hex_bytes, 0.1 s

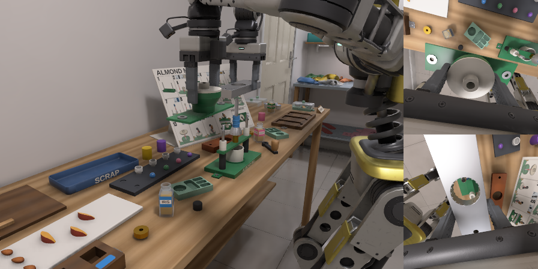R 127 133 901, 1 100 2, -83 0 55, 58. L 5 117 645, 0 100 0, 53 0 85, 76. Base. Camera 1193, 0 31 95, 100 0 0

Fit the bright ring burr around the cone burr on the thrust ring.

80F7F78EA80580E802913800800800800800800677800800800
